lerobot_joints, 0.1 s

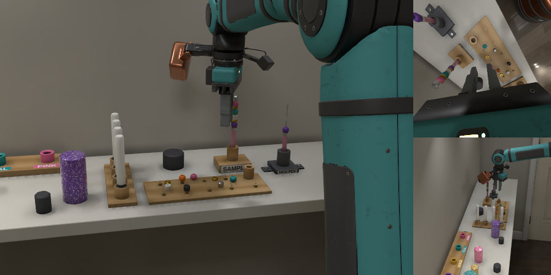R joints -3 11 91 0 77 -66, 768 34 911, -1 -1 -100, -93 36 0, 22. Camera -273 253 1256, 93 -16 -34, -16 -99 2
{"j1.pos": -2.8, "j2.pos": 11.3, "j3.pos": 91.4, "j4.pos": -0.3, "j5.pos": 77.4, "j6.pos": -65.9, "grip.pos": 20}

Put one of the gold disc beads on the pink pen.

{"j1.pos": -4.3, "j2.pos": 11.8, "j3.pos": 97.2, "j4.pos": 0.0, "j5.pos": 70.8, "j6.pos": -56.8, "grip.pos": 20}
